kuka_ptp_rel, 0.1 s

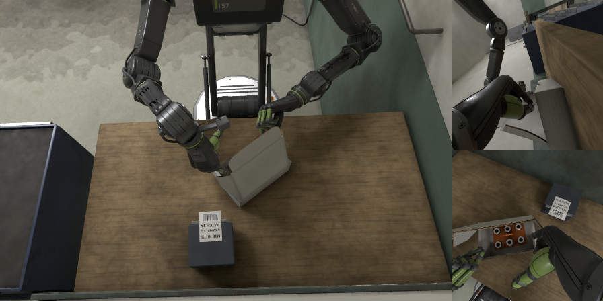R joints 68 15 -39 70 62 -102 46, 555 -61 985, -50 37 -78, 86 9 -51, 70, tips 15 -11 123, 15 104 124, 6 44 74, -10 40 66, -21 39 59. L joints 19 44 -40 120 53 -15 -76, 491 67 932, 93 -26 -28, 19 95 -25, 0, tips 14 -40 125, 17 -52 125, 6 -44 74, -10 -40 66, -21 -39 60. Torso joints 395. Base. Camera 888 -31 1774, -39 -3 -92, 2 100 -4

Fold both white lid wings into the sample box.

R: PTP_REL {A1 -0.03, A2 -0.25, A3 0.14, A4 -0.74, A5 0.09, A6 -0.08, A7 0.55}
L: SET_index({index_x -0.1, index_y -1.0, index_z 0.2})
L: SET_middle({middle_x 0.0, middle_y 0.0, middle_z -0.9})
L: SET_ring({ring_x 0.0, ring_y -0.1, ring_z -0.9})
L: SET_little({little_x 0.5, little_y 0.4, little_z -1.0})
